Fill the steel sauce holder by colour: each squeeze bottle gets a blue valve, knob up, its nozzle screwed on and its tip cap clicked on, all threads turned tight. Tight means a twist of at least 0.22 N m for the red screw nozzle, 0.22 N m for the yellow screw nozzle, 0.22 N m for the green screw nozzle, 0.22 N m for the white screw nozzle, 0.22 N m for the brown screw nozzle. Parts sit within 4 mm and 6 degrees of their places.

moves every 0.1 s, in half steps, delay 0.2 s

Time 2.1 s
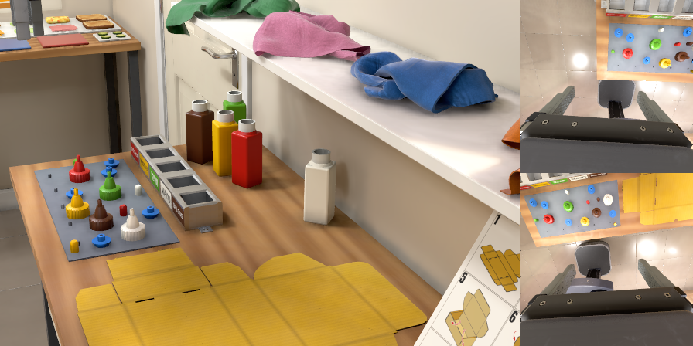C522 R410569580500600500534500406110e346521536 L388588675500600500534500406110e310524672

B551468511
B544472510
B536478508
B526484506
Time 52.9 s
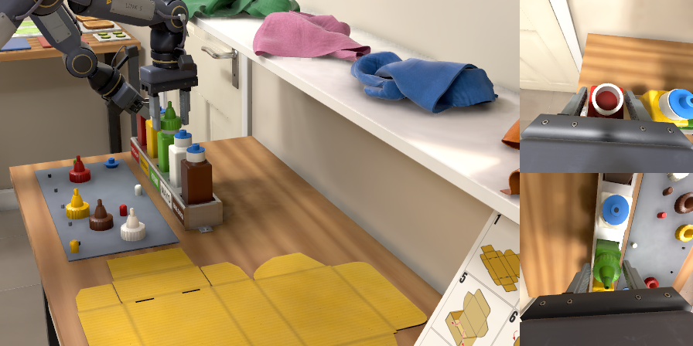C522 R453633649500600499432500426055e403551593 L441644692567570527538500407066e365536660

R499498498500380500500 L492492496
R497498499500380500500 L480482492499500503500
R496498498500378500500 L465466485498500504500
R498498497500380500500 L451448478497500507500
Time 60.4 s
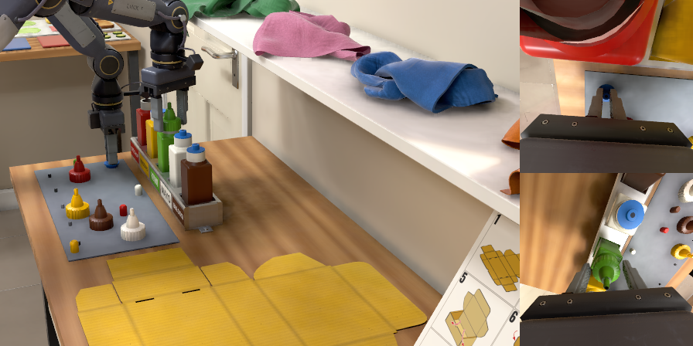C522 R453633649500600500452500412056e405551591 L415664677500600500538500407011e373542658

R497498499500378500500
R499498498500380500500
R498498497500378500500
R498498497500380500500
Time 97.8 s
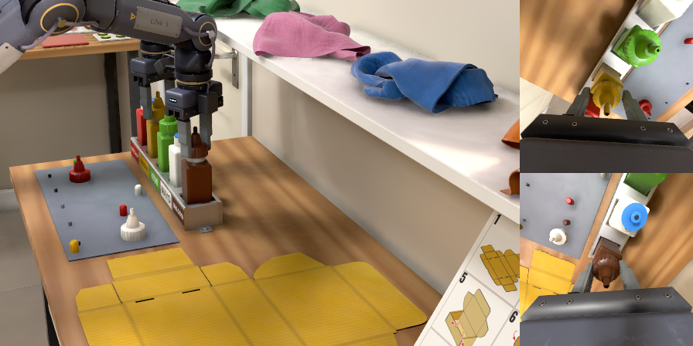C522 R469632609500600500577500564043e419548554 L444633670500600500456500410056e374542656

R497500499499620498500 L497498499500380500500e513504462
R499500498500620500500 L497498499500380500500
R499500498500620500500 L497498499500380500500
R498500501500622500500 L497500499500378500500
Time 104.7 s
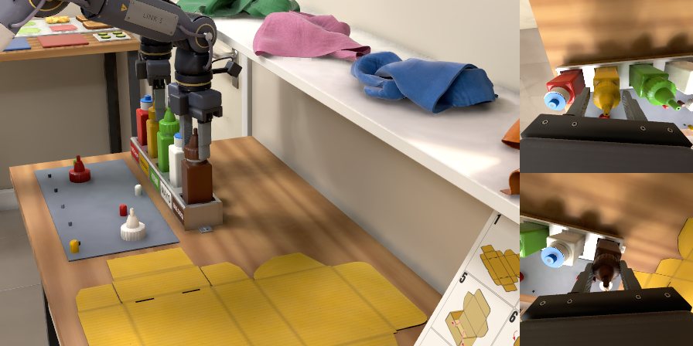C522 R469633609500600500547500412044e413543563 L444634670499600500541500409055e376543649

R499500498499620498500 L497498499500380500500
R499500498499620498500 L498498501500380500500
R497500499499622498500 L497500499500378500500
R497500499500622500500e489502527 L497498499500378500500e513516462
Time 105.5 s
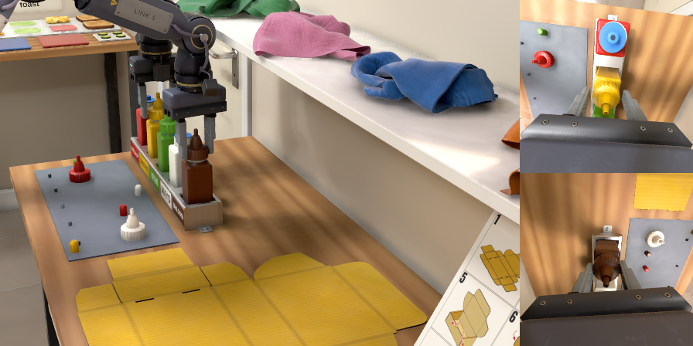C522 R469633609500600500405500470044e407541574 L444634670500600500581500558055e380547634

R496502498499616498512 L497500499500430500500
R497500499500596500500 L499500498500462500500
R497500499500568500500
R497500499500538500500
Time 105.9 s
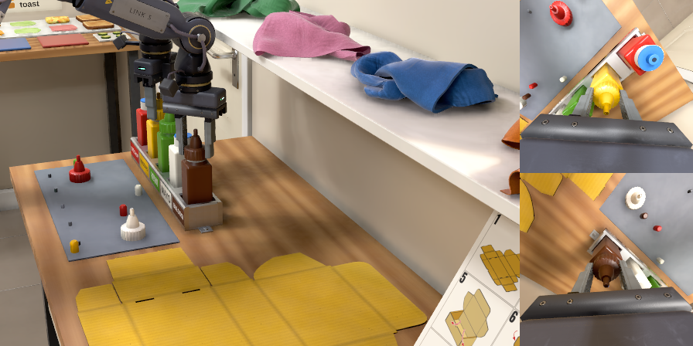C522 R469633609500600500417500555044e403542581 L444633670500600500539500592043e381549630

L498500501500500500500
L498500501500500500490
hold
hold
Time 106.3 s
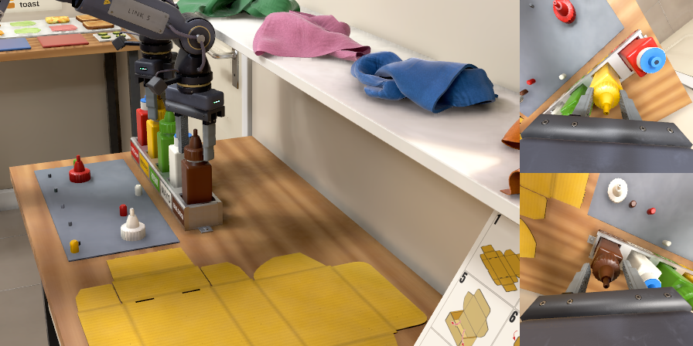C522 R469634609500600500423500564056e403542582 L444633670500600500539500592043e381549630

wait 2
R497498499500476500500 L497500499500524500500
R497498499500446500500 L497500499500554500500
R499498498500414500500 L497500499500586500500
R499500498500394500500 L497500499500606500500e495490525
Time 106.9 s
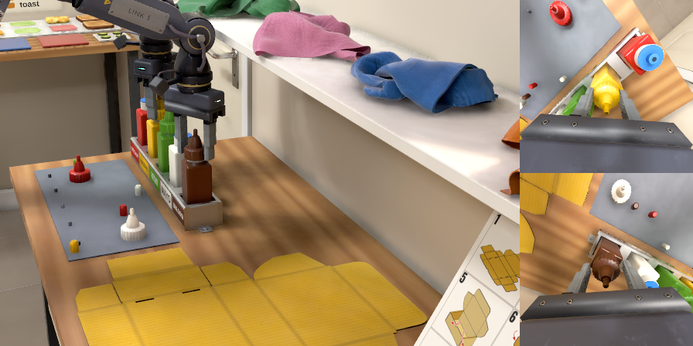C522 R469633609500600500413500549056e403542581 L444633670500600500555500583043e380548632

R497500499500382500500 L497500499500618500500
R497498499500380500500 L497500499500622500500
R498496501500378500500 L497500499498624501500
R497498499498378501500 L497502499498622501500
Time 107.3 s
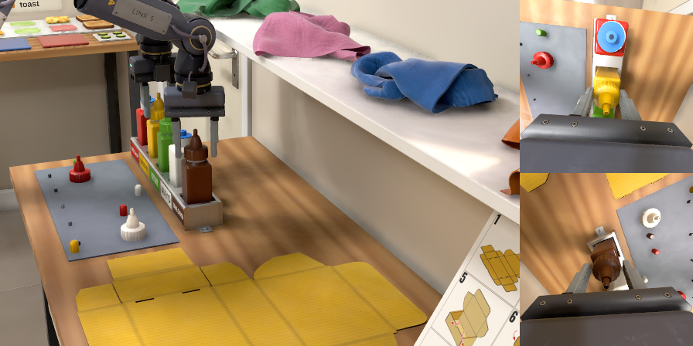C522 R469633609500600500409500460056e407541574 L444633670500600500600500506043e378545638

R497498499498378501500 L497502499500622500500
R499498498500378500500 L497502499500622500500e496498529
R500498500500378500500 L497502499498622501500
R497500499500376500500 L497502499500622500500
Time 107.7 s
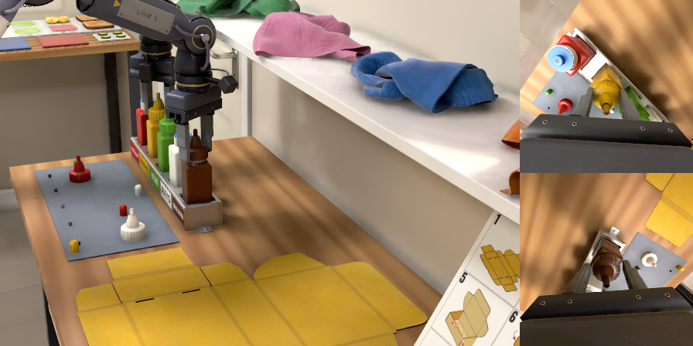C522 R469633609500600499463500407056e410542568 L444634670500600500576500435043e376543645

R498498501500380500500 L497502499500620500500
R497498499498378501500 L496502501498622501500
R497498499498378501500 L496502501500622500500
R497500499498380501500 L497502499500620500500
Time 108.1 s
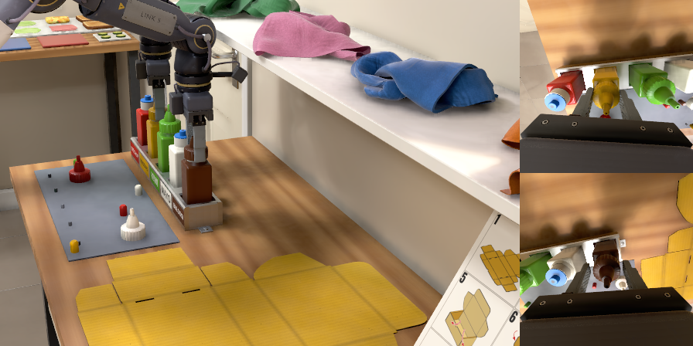C522 R469633609500600499559499419056e413544563 L444634670500600500485500401043e374542653

R497500499501380502500 L498502501501620502500
R497498499501378502500 L498502501500622500500e499508527
R499498498500380500500 L498502501500620500500
R498498501500380500500 L498502501500620500500
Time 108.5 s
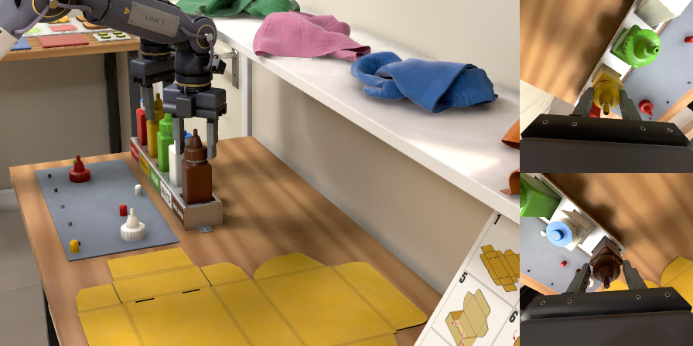C522 R469633609500600500599500483056e417546558 L444634670500600500420500439043e373543660

R498500501500380500500 L498502501500622500500
R498500501500380500500e519520478 L498502501500628500490
R499498498500378500500 L498502501500628500500
R499498498500384500479 L497502499500622500500
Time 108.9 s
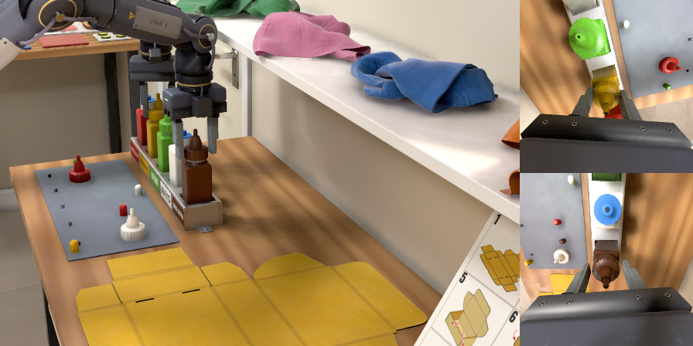C522 R469633609500600500576500565056e420549553 L444634670500600500402500521045e372544666

R497498499500404500500 L497500499500600500500
R497498499500428500500 L497500499500578500500
R497498499500460500500 L497500499500542500500
L496500498500518500500
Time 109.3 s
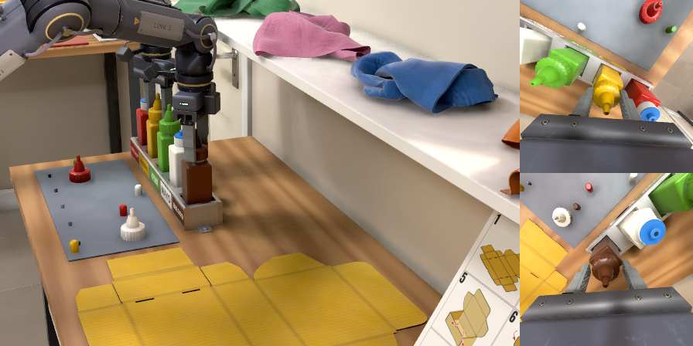C522 R469633609500600500516500599050e422552550 L444634670500600500439500579044e371546671

hold
L497500499
hold
hold
L497500499500504500512
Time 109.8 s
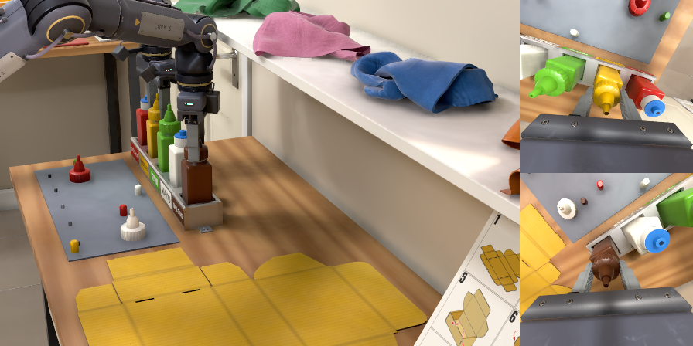C522 R469633609500600500510500600044e422552550 L444634670500600500444500583044e371546671

L497498499
hold
R497498499500504500500
R497498499500524500500
R497500499500550500500
R497500499500584500500
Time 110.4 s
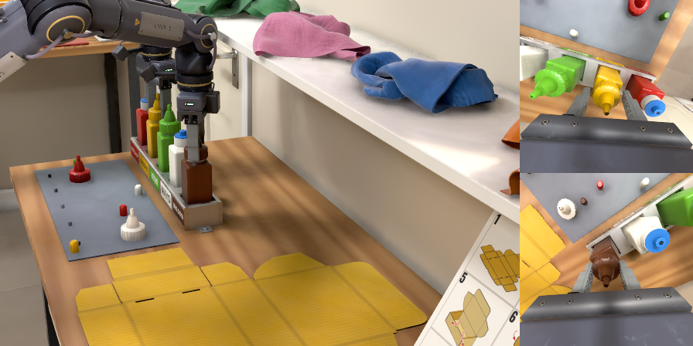C522 R469633609500600500513500599044e422552550 L444634670500600500445500584056e371546671

R497500499499608498500
R497500499499620498500
R497500499500622500500 L497498499500496500500
R498500501500622500500 L497498499500482500500
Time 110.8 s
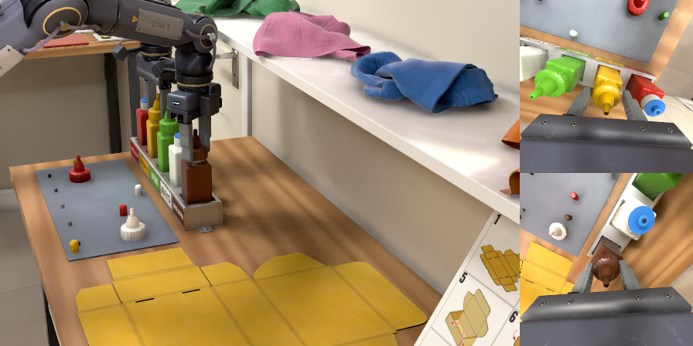C522 R469633609500600500569500572044e420549554 L444634670500600500446500584056e371546671

R498500501499622498500 L497498499500464500500
R498500501499622498500 L500498500500438500500
R500500500501622497500 L499496498500416500500
R500500500501620497500e491496518 L499494498500404500500e507492471
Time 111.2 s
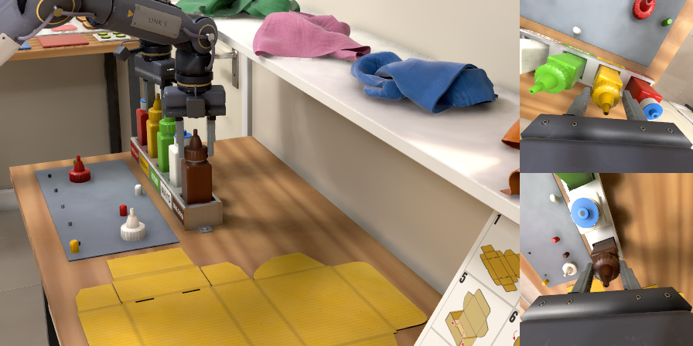C522 R469633609500600499600500491044e416546558 L444634670500600500431500572056e371545670

R499500498501620497500 L497492499500396500500
R499500498502622499500 L499478498500392500500
R499500498500622500500 L496460498500390500504
R500500500499620498500 L484430494502394499500
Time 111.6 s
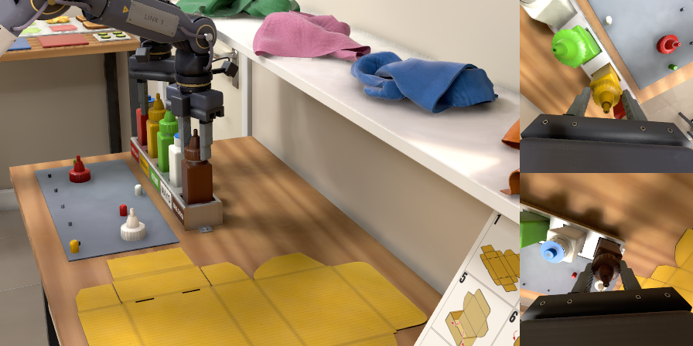C522 R469634609500600500557500418044e414544562 L444633670500600500400500509056e372543664

R497500499499622498500 L463412489502394499500
R497500499499622498500 L429438474500394500500
R497500499499620498500 L401486465498394501500
R499500498499622498500 L395532467499392503500e441454463
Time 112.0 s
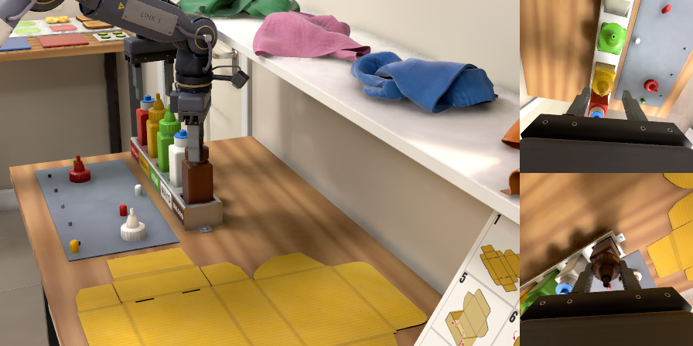C522 R469634609500600500462500408044e410542568 L437618667500600500429500429060e362533658

R499500498499624498500 L402562473501390502500
R499500498500620500500 L412584478500392500500
R499500498500622500500 L416596483500392500500
R500500500500624500500 L423594487500400500500
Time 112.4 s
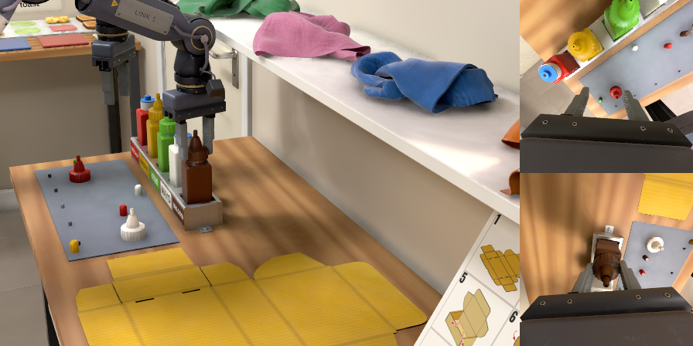C522 R469634609500600500405500470044e407542574 L416629661500600500501500400060e353525650

R499500498499624498500 L434584489500412500500
R499500498499602498500 L448564492500432500500
R499500498500576500500 L464542493500454500500
R499500498502542499500 L482520495500478500500
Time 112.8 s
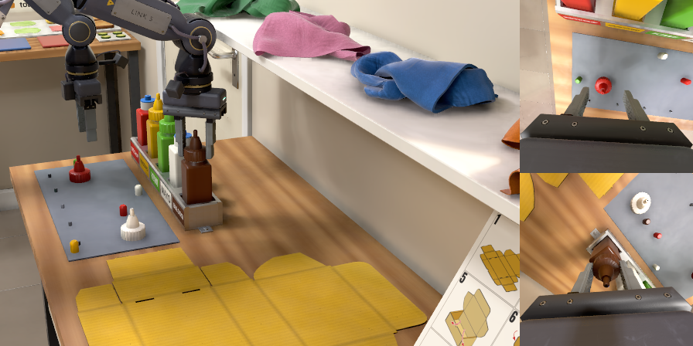C522 R469634609500600499409500542045e404542581 L404646659500600500556500417060e356527645

R499500498502518499500
hold
hold
hold
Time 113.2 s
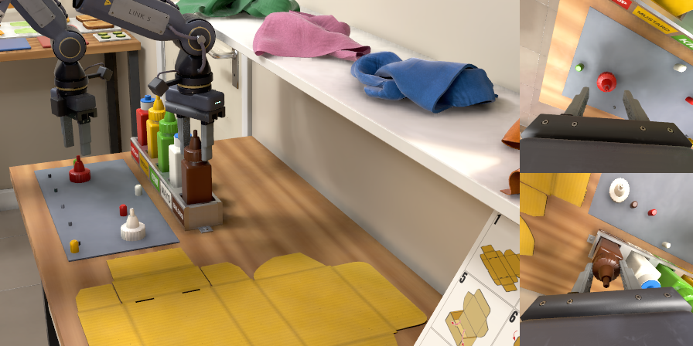C522 R469634609500600500422500562044e403542582 L400650658500600500568500426060e357527644

hold
hold
L498500497
hold
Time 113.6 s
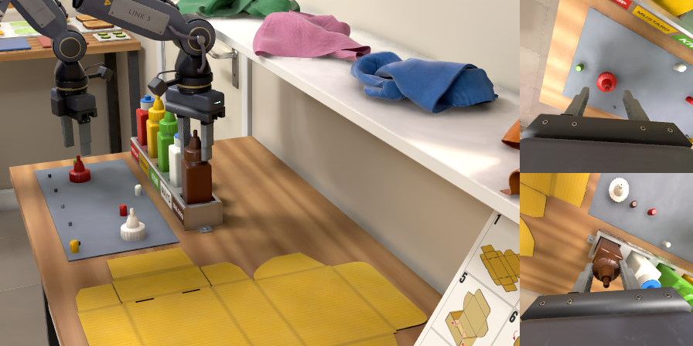C522 R469634609500600500422500562044e403542582 L400650658500600500567500426060e357527644

hold
L499498498
hold
hold
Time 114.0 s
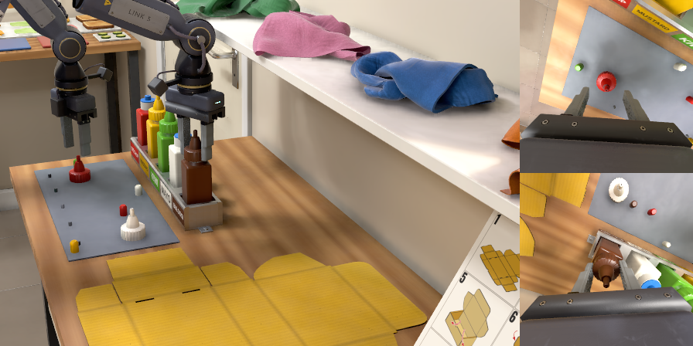C522 R469634609500600500422500563044e403542582 L400650658500600500567500426060e357527644

hold
hold
R499498498499504498512 L500516500
L500534500
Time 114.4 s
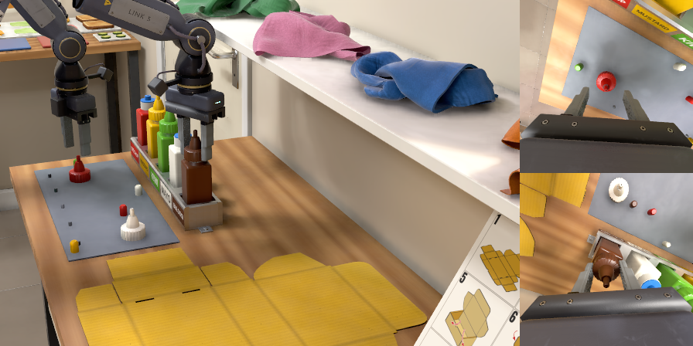C522 R469634609500600500422500563044e403542582 L400650658500600500567500426060e357527643

L498554501
L497564499
L497558499
L499540498499500498460
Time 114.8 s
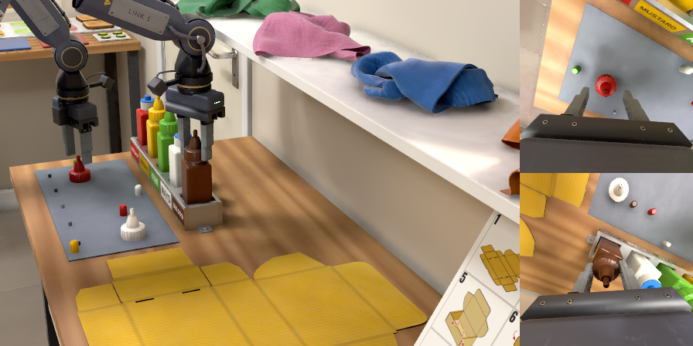C522 R469634609500600500423500563055e403542582 L401660658500600500567500426060e365533645

R496498501 L499520498499500498460
L498506501500500500460
hold
hold
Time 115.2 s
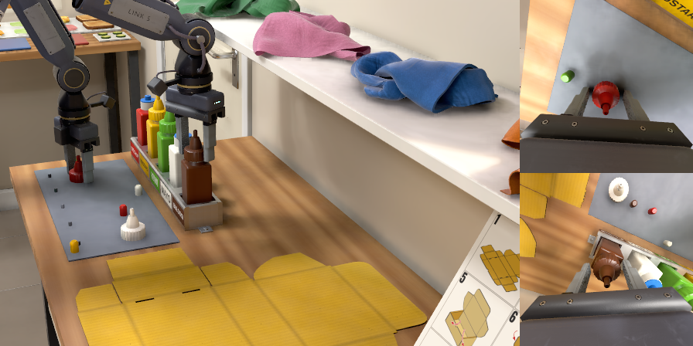C522 R469634609501600500423501564056e403542582 L401666658500600500567500426059e369536646

L497498499500500500460
L497498499500500500490
L497500499500500500490
R497498499500498500500 L499500498500500500490
R497496499500484500500
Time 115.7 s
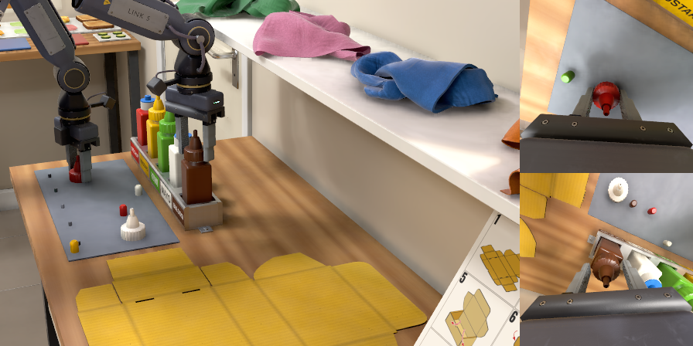C522 R469634609501600500423501564056e403542582 L401666658500600500567500426043e369536646

R499494498500468500500
R499492498500446500500
R499490498500428500500
R499486498498412501500
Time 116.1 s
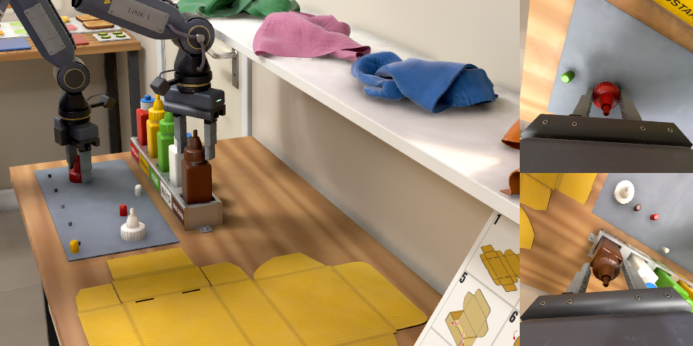C522 R469633609501600500411501545056e403542580 L401666658500600500567500426043e369536646

R497478499498406501500 L497496499
R497454499501404502500 L497478499500498500500
R492430496501402502504 L498456501500494500500
R472428483500402500500 L503428505500488500500
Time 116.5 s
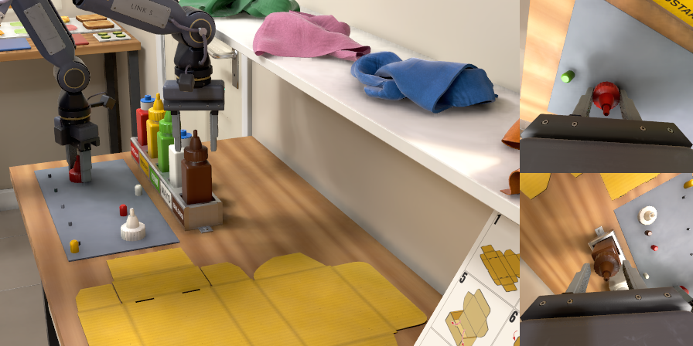C522 R469626609500600500404500472056e405540574 L401663658500600500568500427043e368535646

R448448470500400500500 L508406516500478500500e445458479
R433486461500400500500 L523396537500458500500
R432524457498402501500 L535402556500442500500
R439556460498400501500 L548406571500430500500
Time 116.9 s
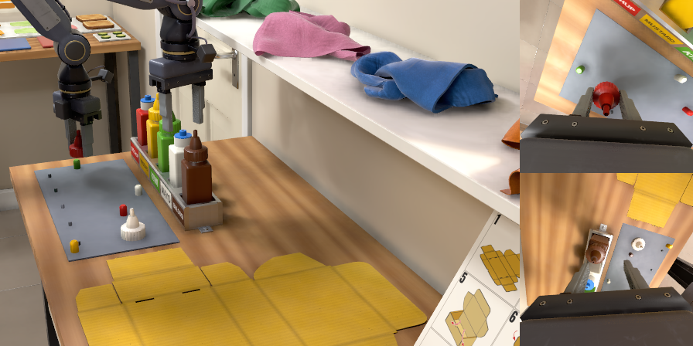C522 R458619602501600500447500415060e399531562 L404644664500600500583500444043e357527643

R445574462498400501500 L556414575500424500500
R452584465501400502500 L571428575501420502500
R453588467501400502500 L586446572501418502500
R459584468500408500500 L593470562502424499500
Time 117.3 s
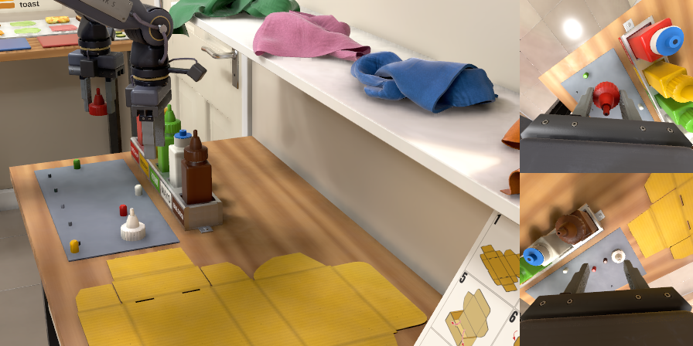C522 R448634595500600500516500401060e399529554 L417627679499600499600501496043e359528642

R462572473498420501500 L588488551502434499500
R472550480500442500500 L565498535501454497500
R481532486500462500500 L543502521499470498500
R488514493500482500500 L520500511499484498500
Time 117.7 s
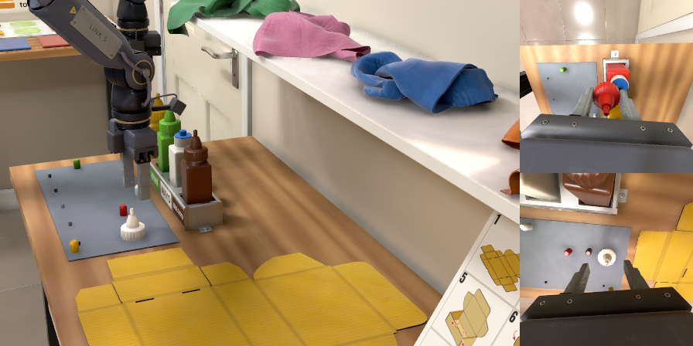C522 R442648590500600500561500421060e404532550 L433625688499600500594501535043e373540644

R496504498 L505500504
L498500501502500499500
L497500499
hold
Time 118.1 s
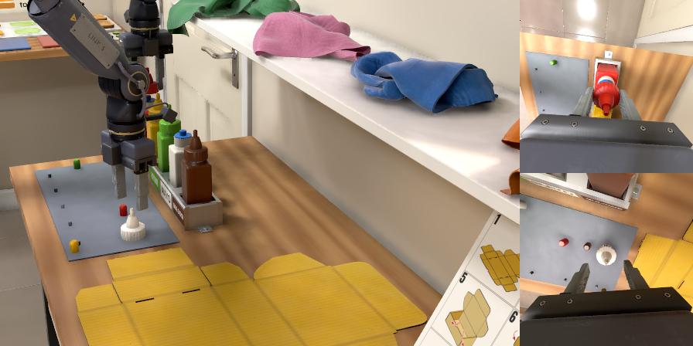C522 R441650589500600500567500426060e404533550 L436625690500600499591500542043e375542646

hold
hold
L497498499
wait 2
R497516499 L496504501500476500500
R497536499 L496508501500448500500
R497556499500498500500 L497512499500418500500e519520478
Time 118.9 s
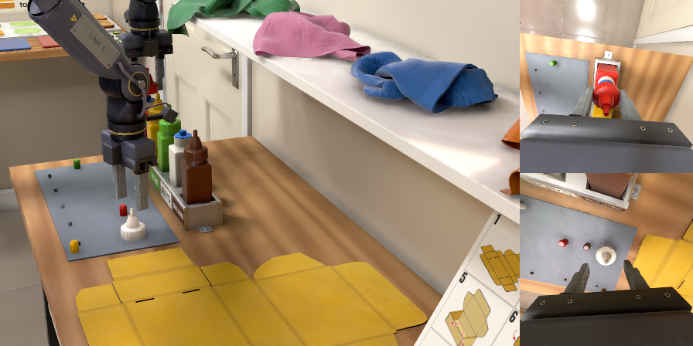C522 R441651589500600500567500426060e405534550 L436625690500600500588500547043e376542645

R498562501 L499510498500398500500e522526473
R497558499 L497510499500386500500e522526473
R499540498500500500460 L498508501500388500500e520524477
R497518499502500499460 L497504499500412500500
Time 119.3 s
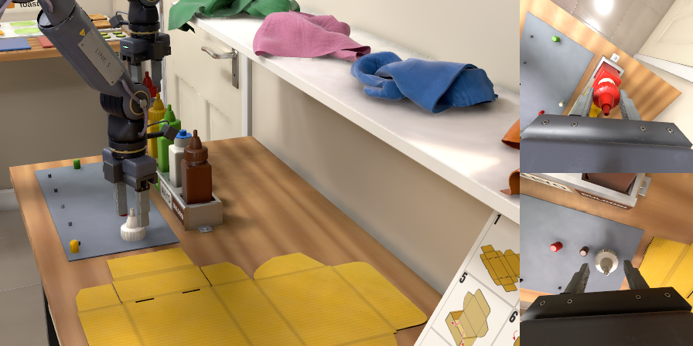C522 R440662589500600500568500426060e411540556 L435628690500600500547500588043e379546640

R497506499502500499460 L497504499500440500500
L497506499500492500500
R498498501500500500460 L497508499500538500500
R498498501500500500490 L498510501500580500500
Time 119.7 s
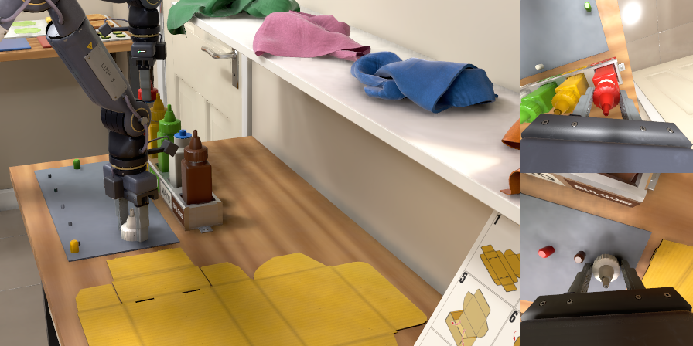C522 R440666589500600500568500426044e413541556 L435629690500600500494500600043e381549637

R498498501499500498490 L498510501500608500500
R497498499499500498490 L497508499500618500500
L497506499499622498500e489488527
L497504499499620498500
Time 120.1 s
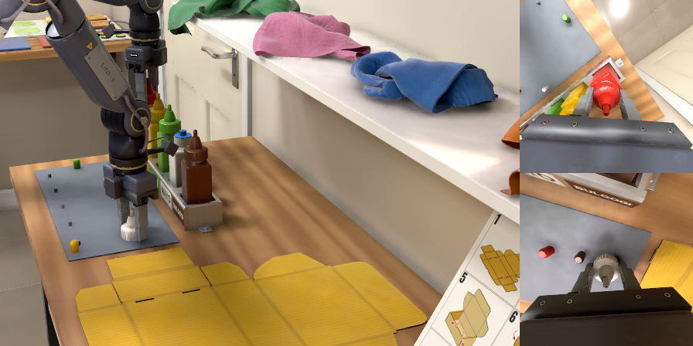C522 R440666589501600500568499426043e412541557 L436632690500600500562500578043e379546642

R499496498 L499506498500622500500
R500480500500498500500 L497506499500622500500
R499456503500496500500 L498506497500622500500
R500426510500488500500e471470464 L496506498500620500500
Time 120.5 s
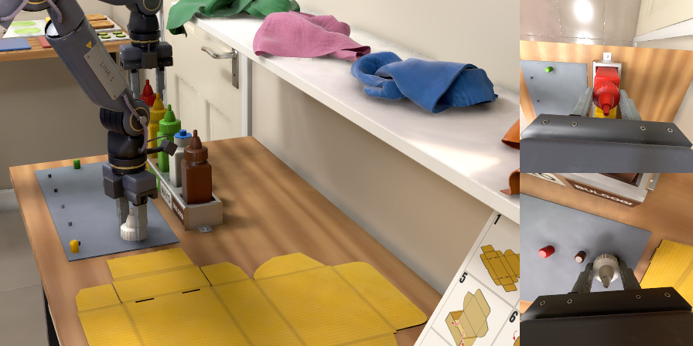C522 R440665589501600500568499427043e412540556 L436632690500600500599500512043e376543649

R497404521500478500500 L496506498500622500500
R497398548498460501500 L496506498500622500500
R496404575498442501500 L496506498500622500500e491500530
R498410593498430501500 L497506499498622501500
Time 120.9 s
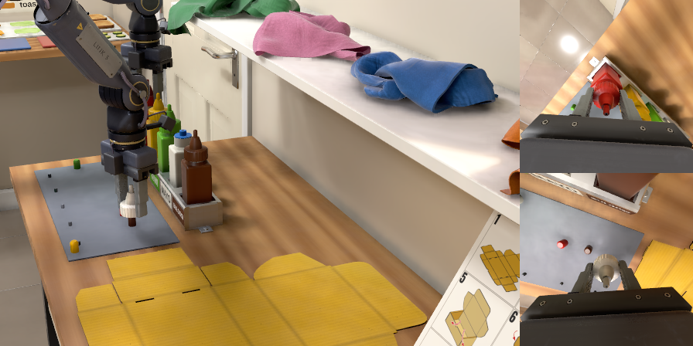C522 R440646594501600500579499439043e405533550 L436632690500600500565500424043e372541656

R506416595500426500500 L496506498498620501500
R528428597501422502500 L496506498500620500500
R551444593501418502500 L496506498500622500500
R573468579500424500500 L496506498500622500500
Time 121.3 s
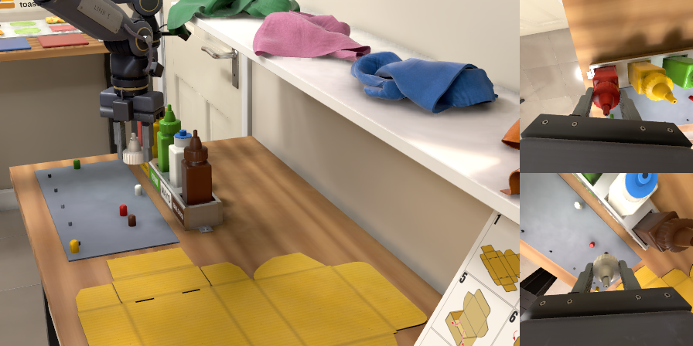C522 R443629614500600499599500489043e406535555 L436632690500600500482500402043e370541662

R580488561502434499500 L496506498500624500500e493506529
R566500540502454499500 L496506498500620500500
R546502522501470497500 L496506498500620500500
R522500511501484497500 L496506501500622500500
